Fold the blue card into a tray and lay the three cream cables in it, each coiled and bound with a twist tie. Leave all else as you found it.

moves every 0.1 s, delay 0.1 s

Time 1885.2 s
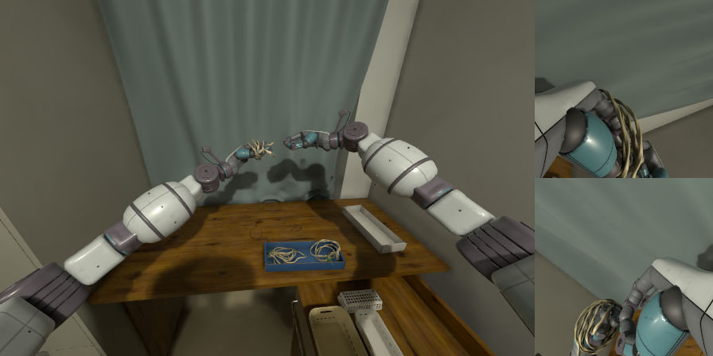C523 R519543423408525472472507596000t523550632i529565635m509557576e618570314 L499545422597474500500500400007t522455652i530427654m507428654e383595308 E500524

Rm500498507
Rt501500499m500499505
Rm500500504
Rm500500502
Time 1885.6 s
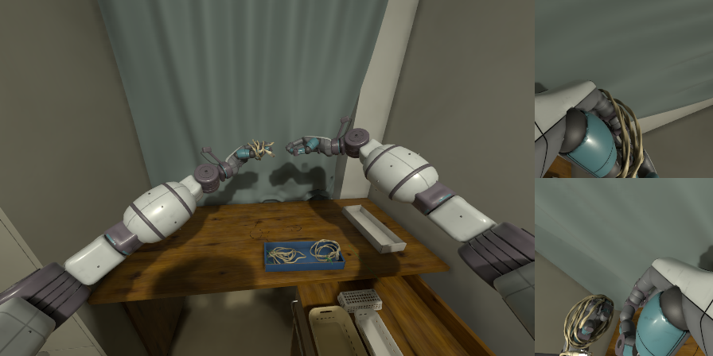C523 R520548423408525471472507596000t523549633i528566635m509555583e619572313 L499545422597474500500500400007t522455652i530427654m507428654e383595308 E500524

hold
Rt501505498i501495497m500500501
R507503496498503498500t501504499i501497498m500500501
R519509488496508493500t500498500i500503500m500500504
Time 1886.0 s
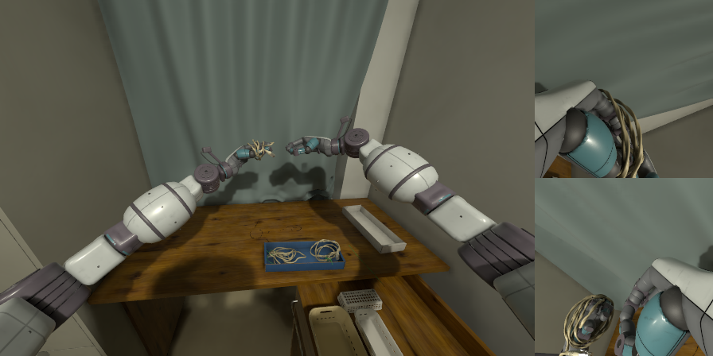C523 R520548423408526472473508596000t524549632i529565635m509555585e619572313 L499545422597474500500500400007t522455652i530427654m507428654e383595308 E500524

R530512482494512489500t500491501i499511501m500500507
R534513479493513487500t500489501i499513501m500500507
R533513479493513487500t500492501i498509501
R531515481493513487500i499504500
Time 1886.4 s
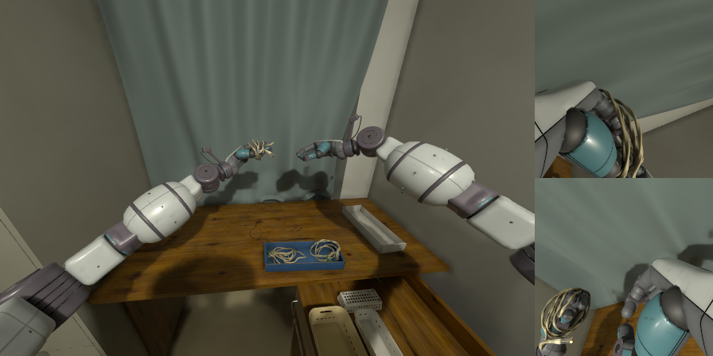C523 R531553418408536483488518598001t524542633i528574636m509554591e633567303 L499545422597474500500500400007t522455652i530427654m507428654e383595308 E500524

R530515483493513487500e529476472
R530514483493513487500i500500499
R531513482493513487500t500501500
R531514481493513487500
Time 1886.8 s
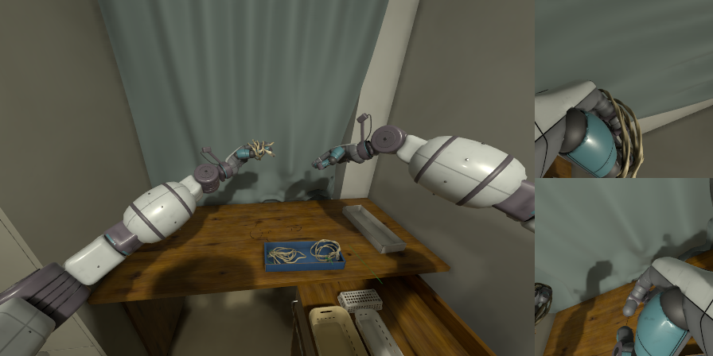C524 R546560409415552498515528595007t524539633i527578635m509555593e645557291 L499545422597474500500500400007t522455652i530427654m507428654e383595308 E500524

R530515481493513487500i499499500
R529517482493512487500
R529520482492512487500
R530521482492513487500e509490486
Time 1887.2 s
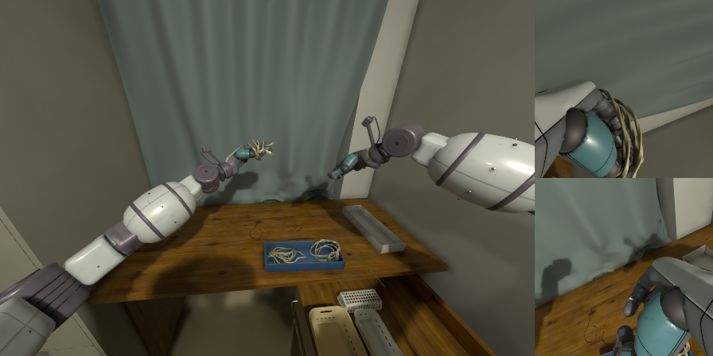C523 R557567403424565506535532588006t524540633i526577635m509555593e652552283 L499545422597474500500500400007t522455652i530427654m507428654e383595308 E500524

R529524482492513486500e507491489
R530526482493512486500e506494490
R529530483493512487500e504498493
R529532483492513487500e504499493
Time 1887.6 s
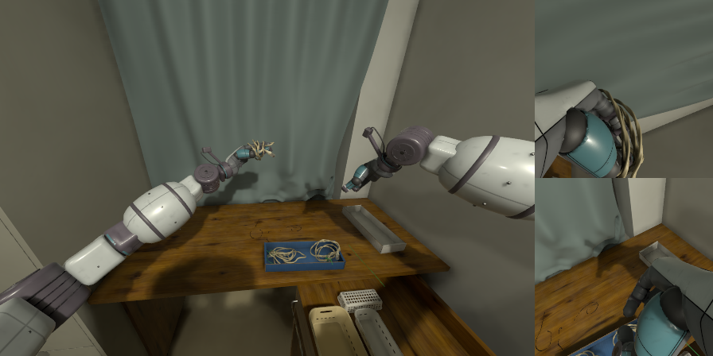C523 R571577395439578512557533576006t524540633i526577635m509555593e656549277 L499545422597474500500500400007t522455652i530427654m507428654e383595308 E500524

R528534483492513487500
R528536484492513487500
R528539483492513487500
R529540483492513487500
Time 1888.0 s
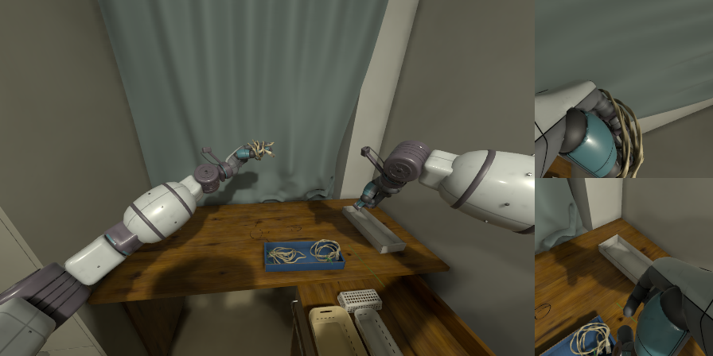C523 R584591389456589514575528559006t524540633i526577635m509555593e657550274 L499545422597474500500500400007t522455652i530427654m507428654e383595308 E500524

R529540484492512487500
R529540484492512487500e498505504
R528540484492512487500e497505505
R525539485492512488500e496507507
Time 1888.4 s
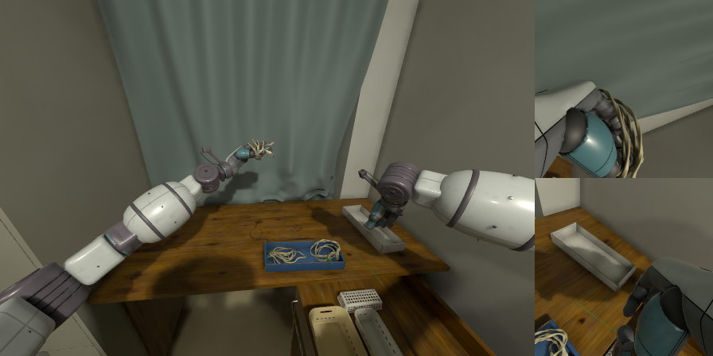C523 R597608381475596511589519541006t524540633i526577635m509555593e657553273 L499545422597474500500500400007t522455652i530427654m507428654e383595308 E500524

R522538487493511489500e495509508
R520540488494509490500e495511508
R517537491495508492500e495511507
R515536492496507493500e495511507
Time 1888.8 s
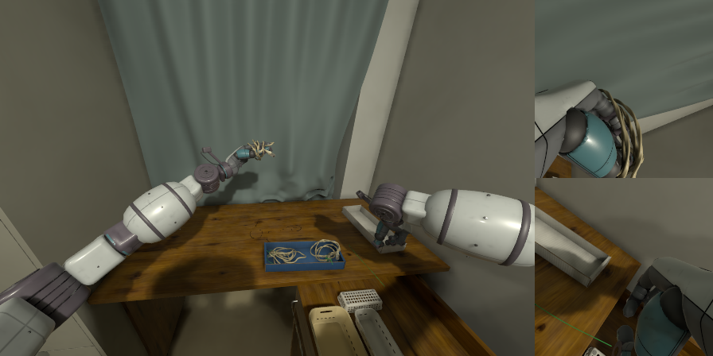C523 R609626375493600504597506524006t524540633i526577635m509555593e656556275 L499545422597474500500500400007t522455652i530427654m507428654e383595308 E500524

R512534494497505495500e495511507
R508535495497504496500e495512506
R505531497e495511506
R502531498499501498500e496510505
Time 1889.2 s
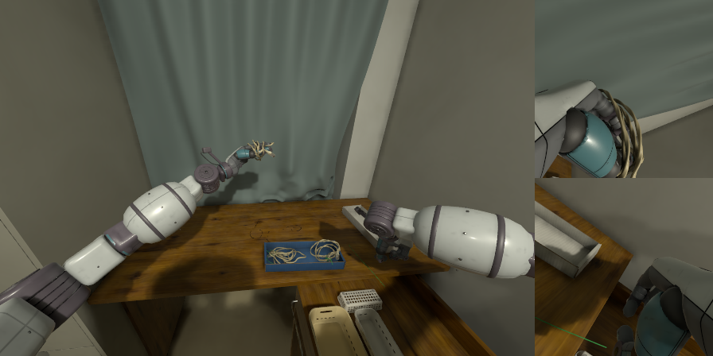C523 R613638372499600500599501517006t524540633i526577635m509555593e654561278 L499546422597474500500500400007t522455652i530427654m507428654e383595308 E500524

R502533498e496512504
R500530500e496511504
R500529500e496510503
R500531499e496512503
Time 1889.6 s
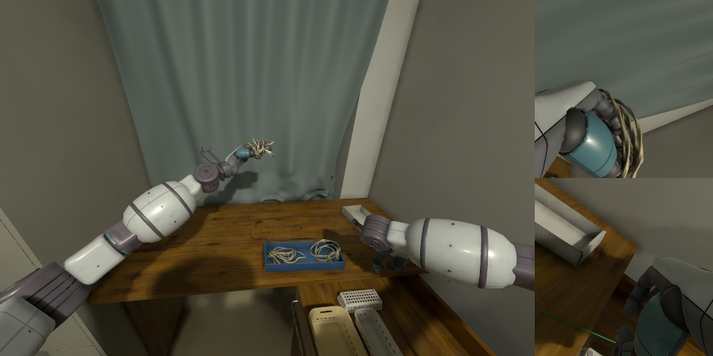C523 R614653372501600499599500516006t524540633i526577635m509555593e653565280 L499545422597474500500500400007t522455652i530427654m507428654e383594308 E500524

R500523500e497509502
R500512500
hold
hold
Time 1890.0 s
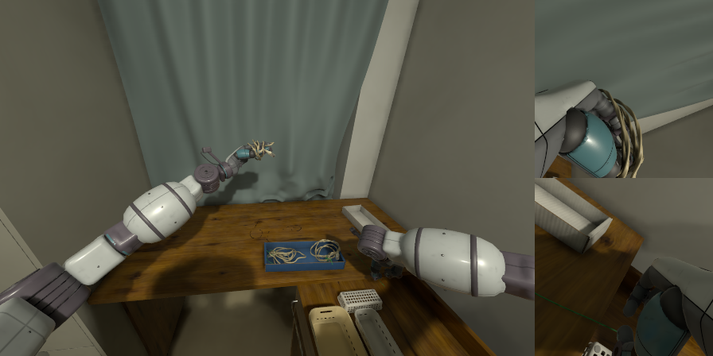C524 R614661372501600499599499516006t524540633i526577635m509555593e651569281 L499545422597474500500500400007t522455652i530427654m507428654e383595308 E500524

hold
hold
hold
R500505500
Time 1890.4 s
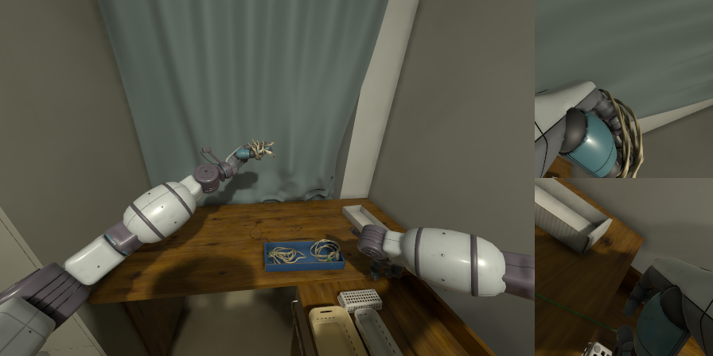C523 R614661372501600499599499516006t524540633i526577635m509555593e651569281 L499545422597474500500500400007t522455652i530427654m507428654e383595308 E500524

R499510499
R499514498
R499514499
R499513499
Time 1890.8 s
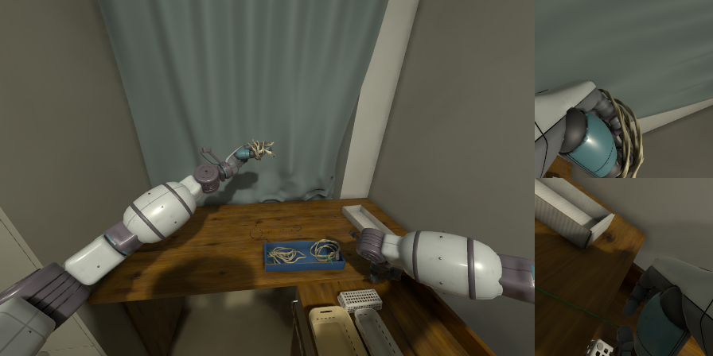C523 R614664371501600499599499516006t524540633i526577635m509555593e651570281 L499545422597474500500500400007t522455652i530427654m507428654e383595308 E500524

R500512499
R500507499
R500503499
hold
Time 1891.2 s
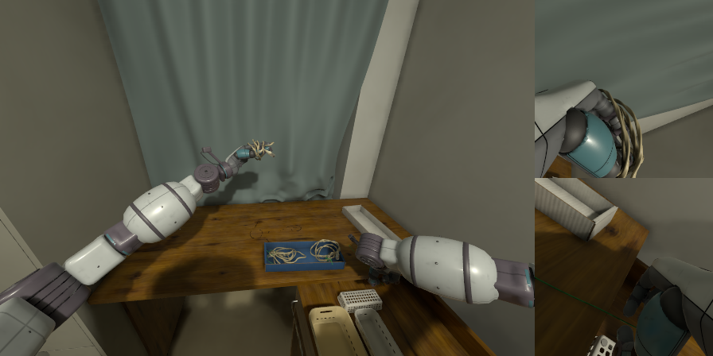C523 R614669371501600499599499516006t524540633i526577635m509555593e650573281 L499545422597474500500500400007t522455652i530427654m507428654e383595308 E500524

Rt500501500i500499500
Rt500504500i500495500
hold
Rt500504500i500495500
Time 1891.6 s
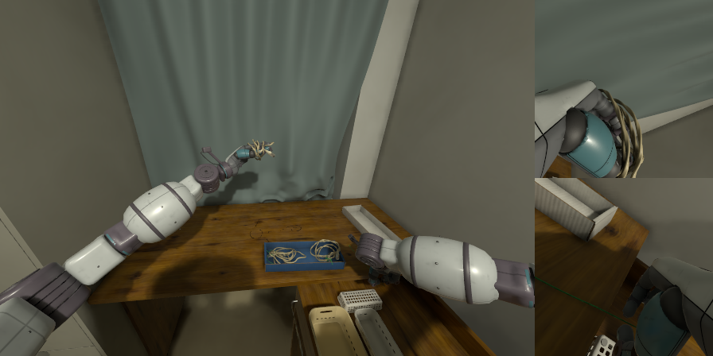C523 R614669371501600499599499516002t524542633i527574635m509555593e650573282 L499545422597474500500500400007t522455652i530427654m507428654e383595308 E500524

Rt500503500i500495500
Rt500503500i500495500
Rt500503500i500495500
Rt500504500i500496500
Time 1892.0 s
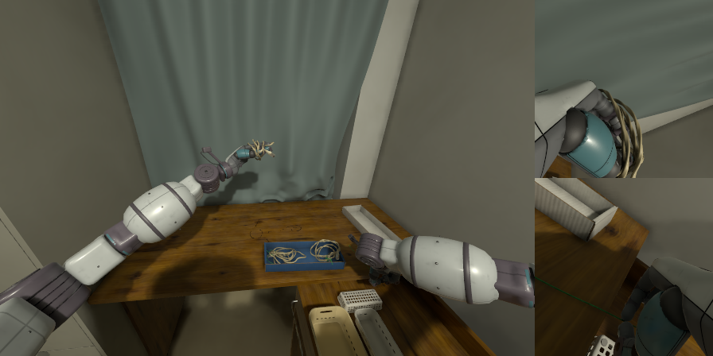C523 R614669371501600499599499516000t524545633i527568635m509555593e650573281 L499545422597474500500500400007t522455652i530427654m507428654e383595308 E500524

Rt500504500
Rt500504500i500498500
Rt500504500i501496499
Rt500505500
Rt500505499
